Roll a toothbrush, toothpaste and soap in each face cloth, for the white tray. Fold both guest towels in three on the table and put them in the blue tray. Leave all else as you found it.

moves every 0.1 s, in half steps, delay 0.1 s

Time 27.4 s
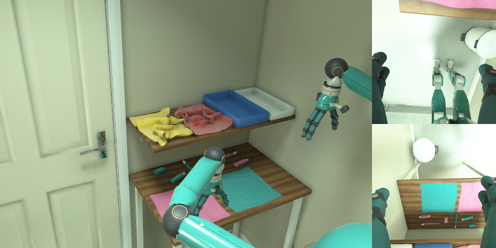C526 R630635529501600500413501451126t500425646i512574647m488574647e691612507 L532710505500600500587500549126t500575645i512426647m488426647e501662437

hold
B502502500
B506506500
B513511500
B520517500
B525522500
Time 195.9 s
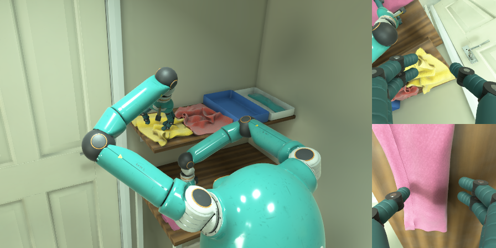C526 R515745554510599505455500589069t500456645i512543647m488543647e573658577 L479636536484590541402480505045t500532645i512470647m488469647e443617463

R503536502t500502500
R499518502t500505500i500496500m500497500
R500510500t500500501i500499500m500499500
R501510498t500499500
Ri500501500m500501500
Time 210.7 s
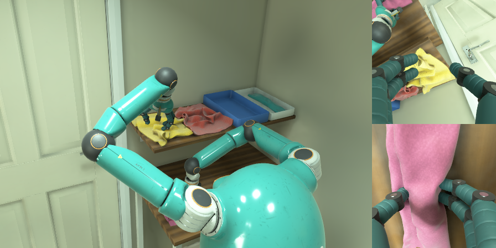C526 R515753554499600502455498589038t500457645i512514646m488511648e579664580 L479636536484590541402480505045t500532645i512470647m488469647e443617463

hold
Rm500485494
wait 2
R503502499
R503498499
R501494498
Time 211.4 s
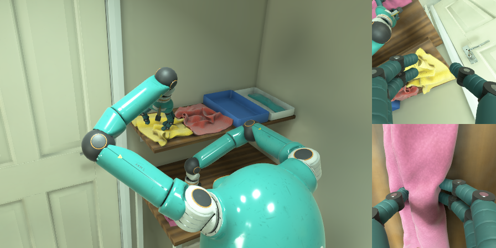C526 R515753554499600501455498589038t500457645i512514646m488511648e579664580 L479636536484590541402480505045t500532645i512470647m488469647e443617463

R501490498
R500488500e498484499
R500486500
R500484500
R500484500
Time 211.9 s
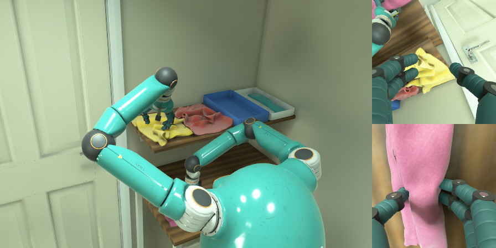C526 R516750554499600501455498589038t500457645i512514646m488511648e579662580 L479636536484590541402480505045t500532645i512470647m488469647e443617463

R500484500
R500486500
R500492500
R500496500
hold
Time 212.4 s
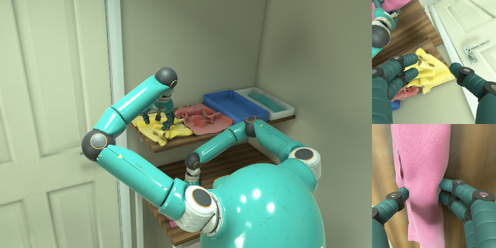C526 R516747554499600501455498589038t500457645i512514646m488511648e579659580 L479636536484590541402480505045t500532645i512470647m488469647e443617463

hold
hold
R512484503
R526466506502500501500
R533458511
R536460510503500499500
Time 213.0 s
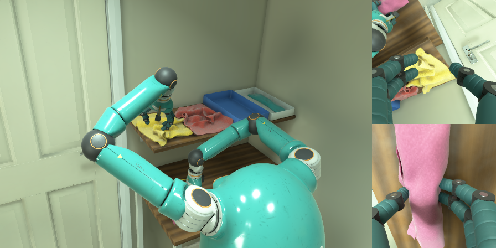C526 R518743555499600502455498589038t500457645i512514646m488511648e583657581 L479636536484590541402480505045t500532645i512470647m488469647e443617463

R542464516
R549464523500500500500
R555464526499500502500
R556466527501500503500e567468509
R556466524
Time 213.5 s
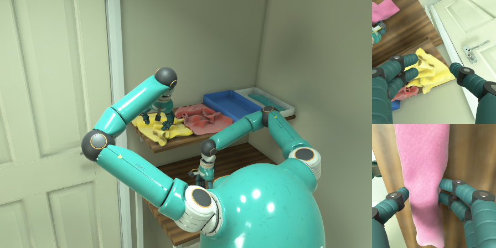C526 R532732560497600503455496589038t500457645i512514646m488511648e596649585 L479636536484590541402480505045t500532645i512470647m488469647e443617463

R556466524
R555464526500500500500
R555464526
R550462525502498501500
R548460524
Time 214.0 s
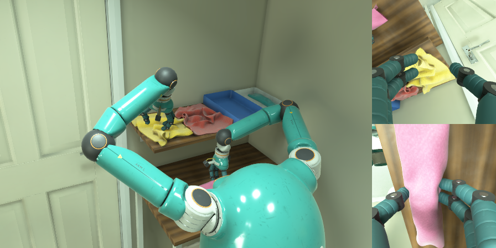C526 R547722567496600504455495589038t500457645i512514646m488511648e615642585 L479636536484590541402480505045t500532645i512470647m488469647e443617463

R548456524
R548456524500498500500
R546456525502498501500e560472478
R546456525502498501500
R547456523
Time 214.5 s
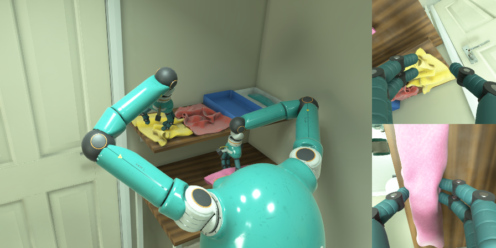C526 R560711574494600505454493588038t500457645i512514646m488511648e633635581 L479636536484590541402480505045t500532645i512470647m488469647e443617463

R548458524501498498500
R547456526503498499500
R547454523503498499500
R542450520502496501500
R535444519503494502500
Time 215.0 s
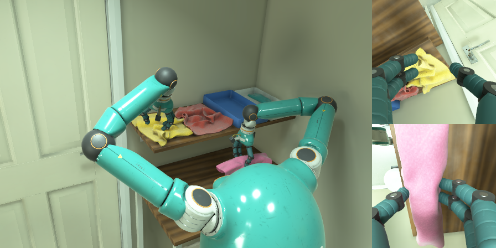C526 R572699580494600507452491587038t500457645i512514646m488511648e648631573 L479636536484590541402480505045t500532645i512470647m488469647e443617463

R532442517504494500500
R532442517504496500500
R533442519504496500500
R533442519506494501500
R534444518504494500500
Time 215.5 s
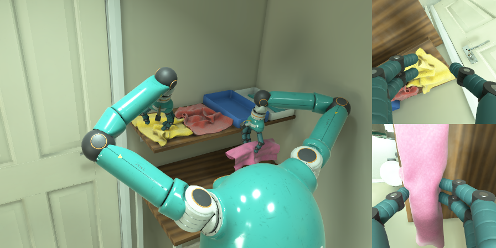C526 R581683585492599511448487584038t500457645i512514646m488511648e658629565 L479636536484590541402480505045t500532645i512470647m488469647e443617463

R532442517504494500500
R530440513506488501500
R525436513511480502500
R523436512511478502500
R522438511512478500500
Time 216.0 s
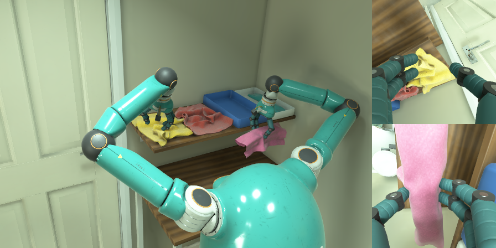C526 R589667589489598516438481576038t500457645i512514646m488511648e664628559 L479636536484590541402480505045t500532645i512470647m488469647e443617463

R523436512512478500500
R523436512510476499500
R524436510509476501500
R522440513512478500500
R519454527511476497500
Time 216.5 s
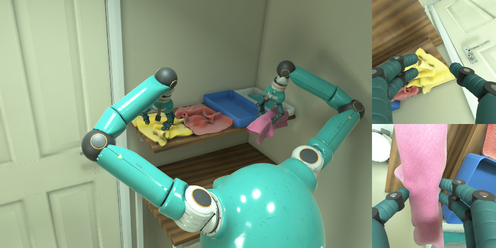C526 R596650592484596522424474559038t500457645i512514646m488511648e667627556 L479636536484590541402480505045t500532645i512470647m488469647e443617463

R512468542511472493500
R511476548511470490500
R510476550512470491500e487490506
R511476548512470491500
R511474548512470491500
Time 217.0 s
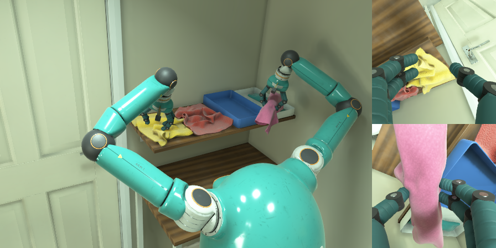C526 R599642602484595527411474536038t500457645i512514646m488511648e665625557 L479636537484590541402480505045t500532645i512470647m488469647e443617463

R511476548511470490500
R511476551511470490500
R507484555512472488500
R501494561510472487500
R497498563509472485500
